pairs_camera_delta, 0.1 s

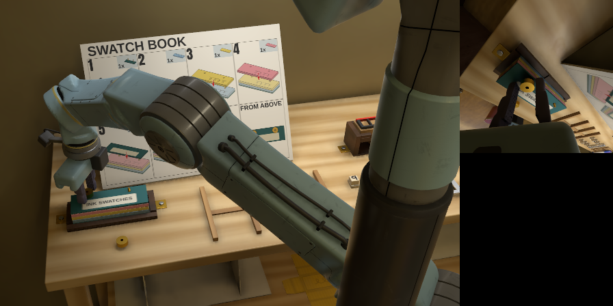R -276 65 1069, -1 79 62, 26 -59 76, 30. Base. Camera 763, 0 -79 -62

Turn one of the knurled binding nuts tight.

position x=-5 y=+0 z=+0 rotation rx=+0.0 ry=-18.9 rz=-14.8
